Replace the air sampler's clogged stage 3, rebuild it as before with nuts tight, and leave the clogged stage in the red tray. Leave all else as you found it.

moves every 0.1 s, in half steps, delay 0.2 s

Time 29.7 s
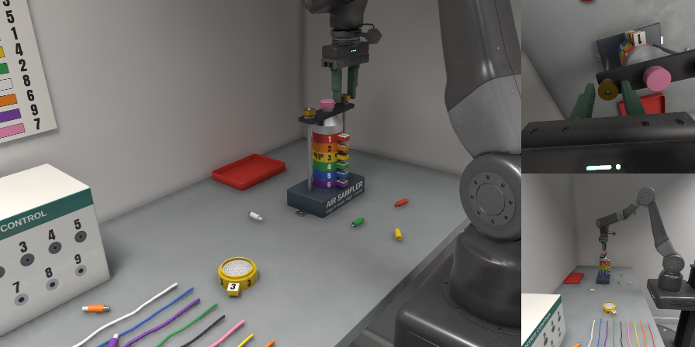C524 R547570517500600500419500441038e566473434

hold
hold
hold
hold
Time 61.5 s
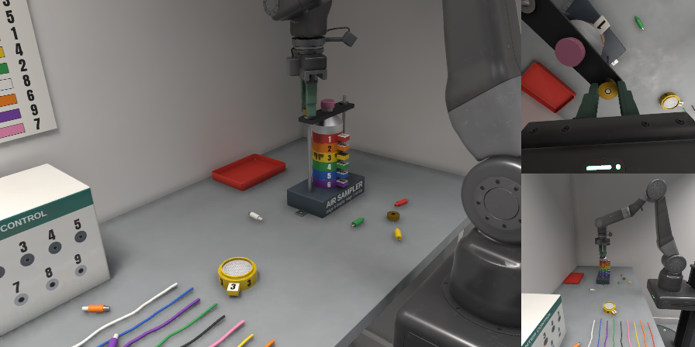C524 R523570492500600499538500407027e561469419

R502494500500388500500
R500492500500388500500
R500492500500388502500
R500492500500388502500
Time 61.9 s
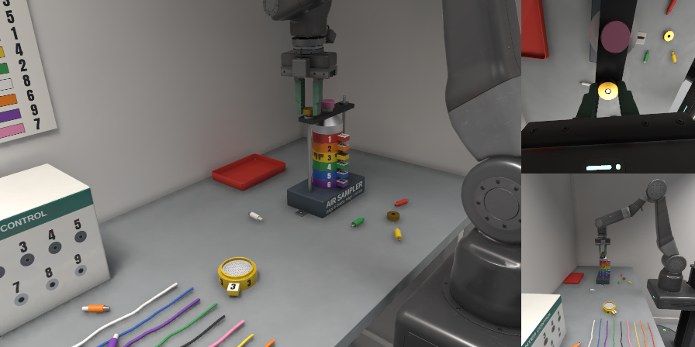C524 R524570492500600499590499456027e561469419

R500492502502388500500
R500492502502388502500
R498492502502388502500
R498492502502388502500
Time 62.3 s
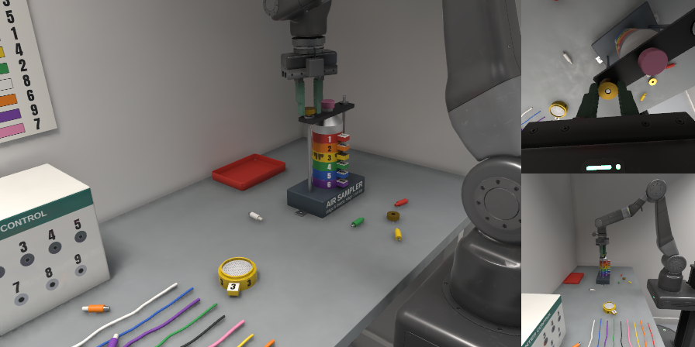C524 R524570492501600499588500547027e561469419

R498492500502388502500
R498492500502388502500
R498492500500388502500
R498492500500388502500
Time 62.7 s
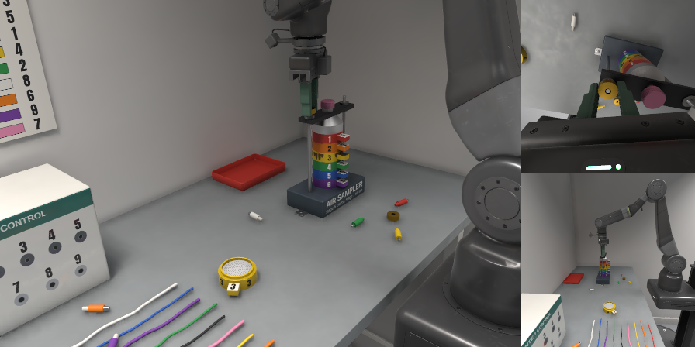C524 R524570492501600500525500597027e561469419

R498492500500388502500
R498492498500388502500
R498492498500388502500
R498492498500388500500
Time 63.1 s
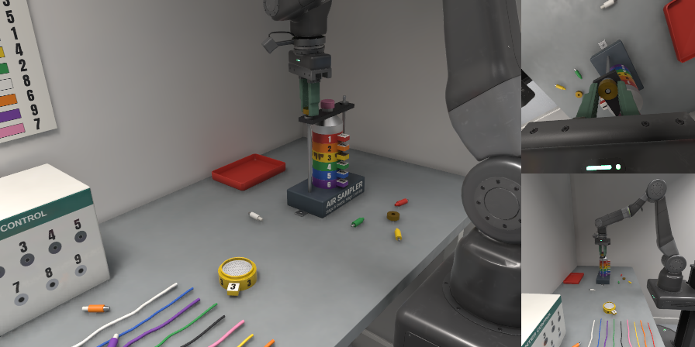C524 R524570492501600500445500584027e561469419

R498492498500388500500
R498492498500388502500
R498492496500388502500
R498492496500394500500
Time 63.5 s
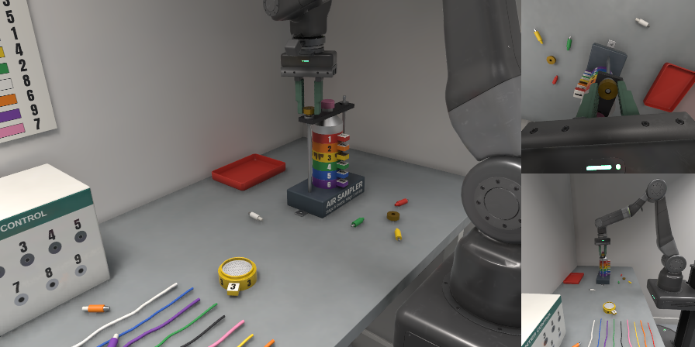C524 R524570493501600500403501526027e561469419

R500494496500434500500
R500494496500476502500
hold
hold
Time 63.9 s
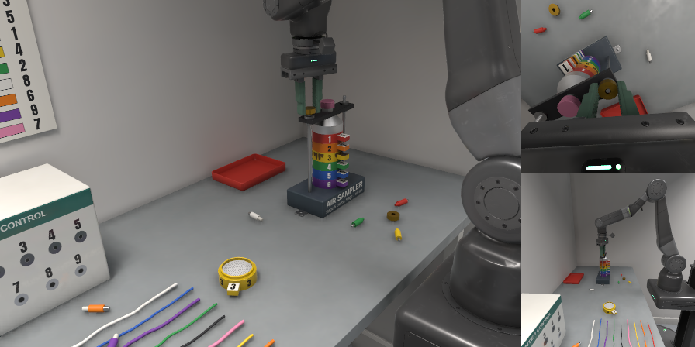C524 R524570492500600501410500457027e562469419

R500494496500500500511
hold
hold
hold
R500498498500508500500
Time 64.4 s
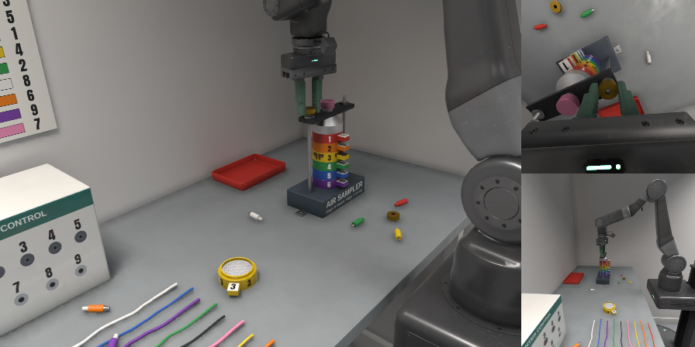C524 R524569492500600501410500456037e562468418

R500500500500548500500
R502500498500588500500
R502500498500608500500
R502498498500612500500
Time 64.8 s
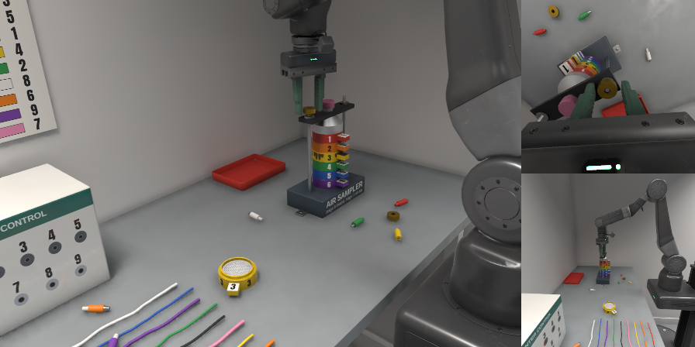C524 R523569492500600501402500478038e562469419

R500498498500612500500
R500500498500612500500
R500500498500612500500
R502498498500612500500
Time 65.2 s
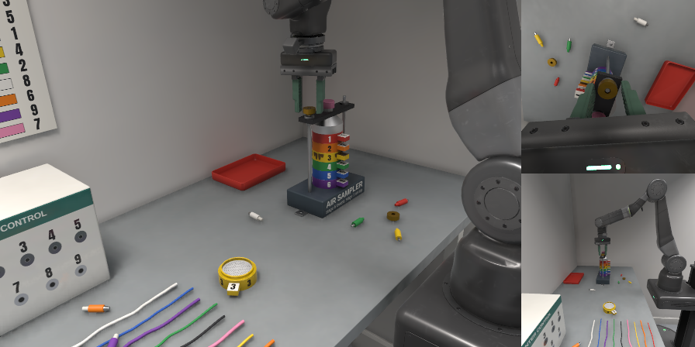C524 R524569492500600500418500557038e561469419

R502498498500612500500
R500500498500612500500
R500500498500612500500
R500498498500612500500
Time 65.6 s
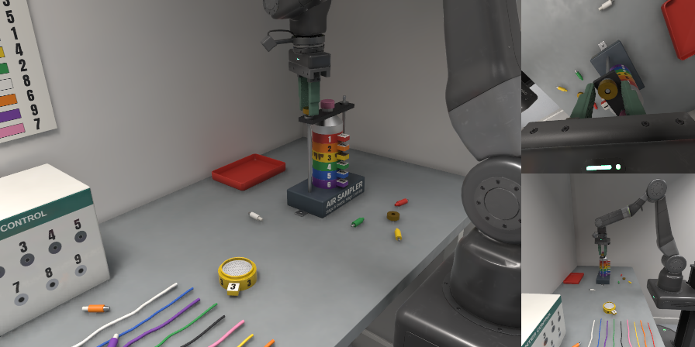C524 R524569492500600500488500599038e561469419

R502498498500612500500
R502500498500610500500
R500500498500610500500
R500500498500612500500
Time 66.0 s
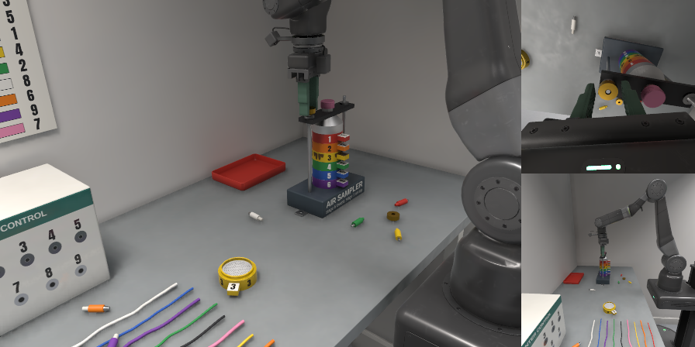C524 R524569492500600500565500576038e561469419

R500498498500612500500
R502498498500612500500
R502498498500612500500
R500500498500612500500
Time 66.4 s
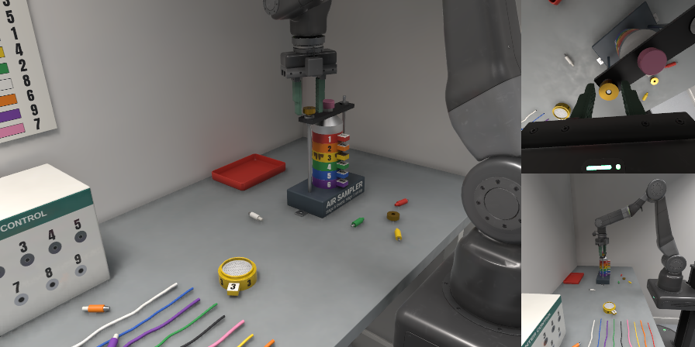C524 R523569492500600499600500503038e561469419

R500500498500612500500
R500500498500612500500
R502498498500612500500
R502498498500612500500
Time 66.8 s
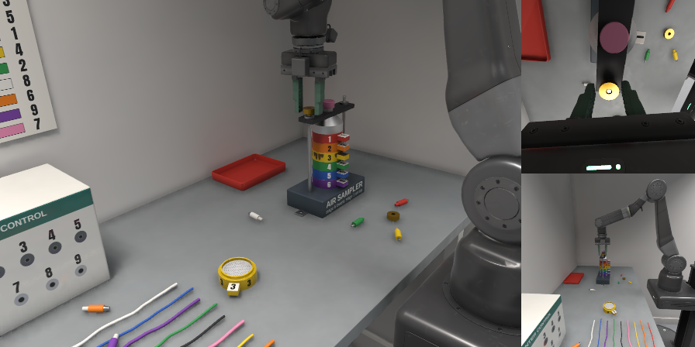C524 R523570492500600499569500428038e561469419

R500498498500612500500
R500500498500612500500
R500500498500612500500
R502500498500604500500
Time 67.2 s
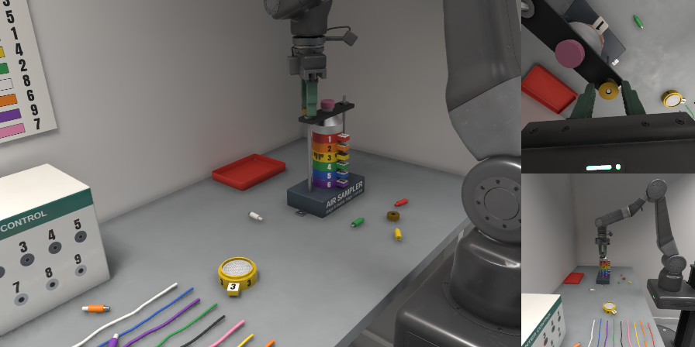C524 R523570492499600500493500400038e562469419

R502498498500564500500
R500498498500524500500
R500498498
hold
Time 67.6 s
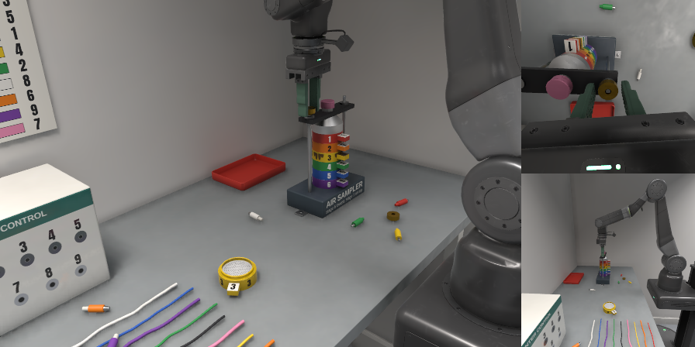C524 R524570492499600500438499422038e562469419

R502498498502498500462
hold
hold
hold
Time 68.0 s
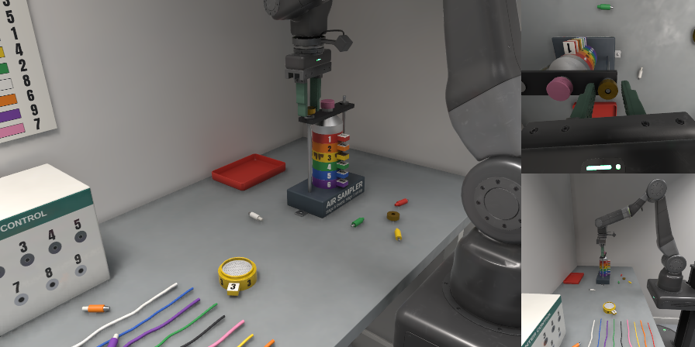C524 R524570492499600500438500422038e562469419

hold
hold
R500498498500492500500
R500498498500454500500
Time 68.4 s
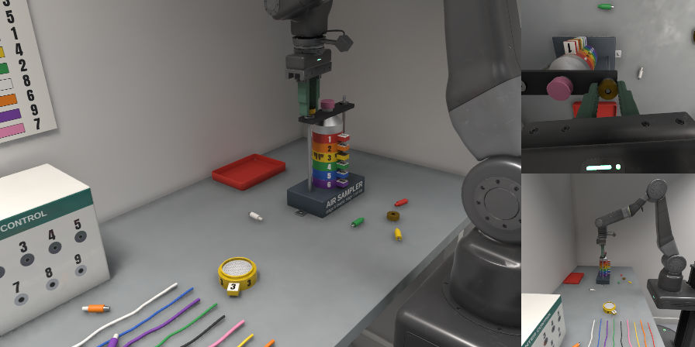C524 R524570492499600500438500422027e562469419

R500498498500412500500
R500498498500392500500
R500498498500390500500
R500496498500388500500
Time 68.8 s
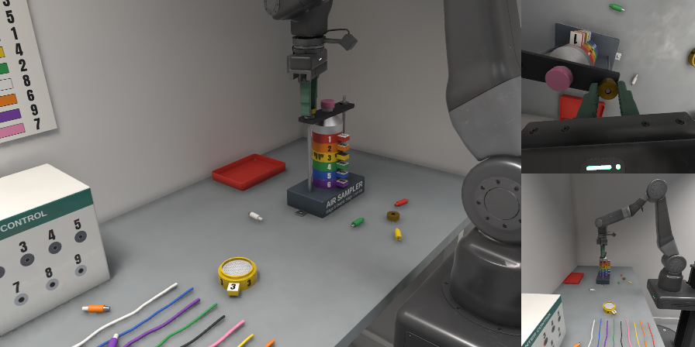C524 R524570492499600500477500403027e562469419

R500496498500388500500
R500496498500388500500
R500494500500388500500
R500494500500388500500
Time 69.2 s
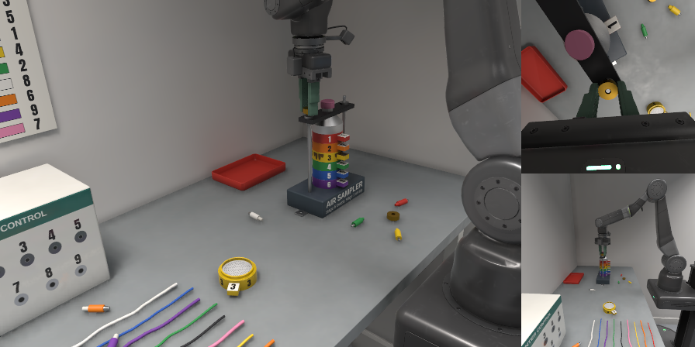C524 R524570492499600499556500417027e562469419

R500494500500388500500
R500494500502388500500
R500494500502388500500
R500494500500388500500
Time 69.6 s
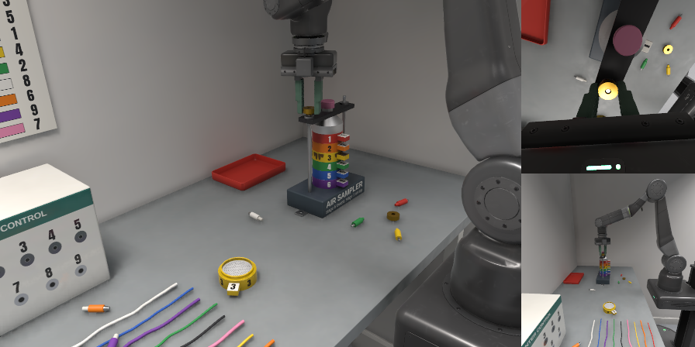C524 R524570492500600499597500476027e561469419

R500494500500388500500
R500494500502388500500
R498494500502388502500
R498494500500388502500
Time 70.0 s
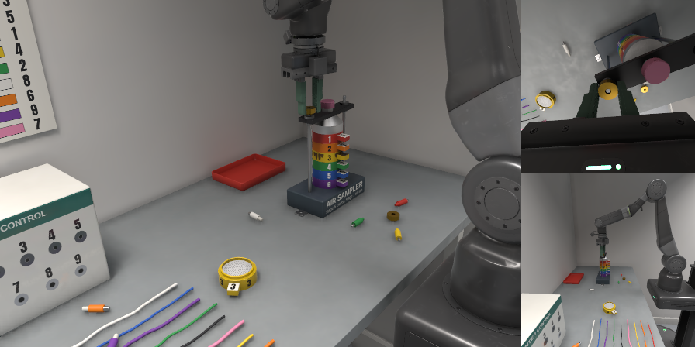C524 R524570492501600499577500564027e561469419

R498494500500388500500
R498494500500388500500
R498494500500388502500
R498494500500388502500
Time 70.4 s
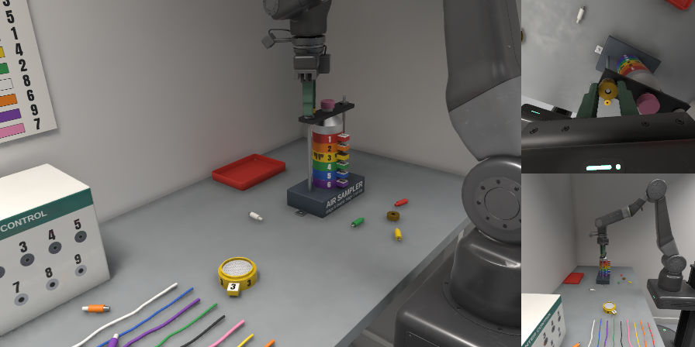C524 R524569492501600500504500600027e561469419

R498494498500388502500
R498494498500388500500
R498494498500388500500
R498494498500388502500
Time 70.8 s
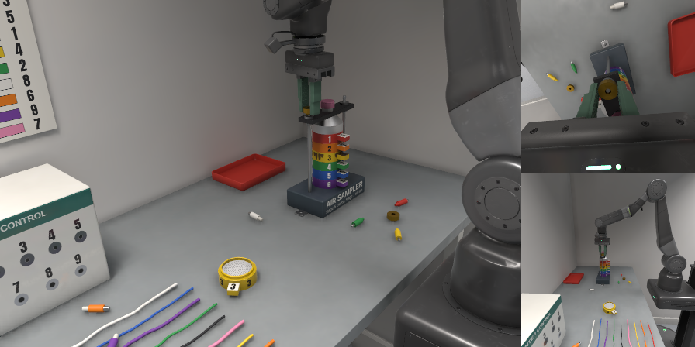C524 R524569492501600500429500570027e561469419

R498494498500388502500
R498494498500388500500
R498494498500396500500
R500494498500434502500
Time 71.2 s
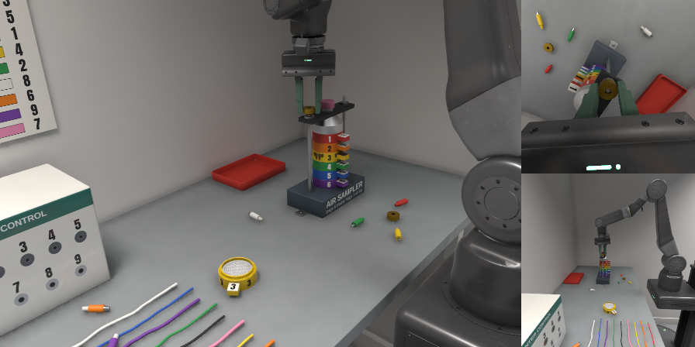C524 R524569492500600500400500495027e562469419

R500494498500476502500
hold
hold
R500494498500500500511
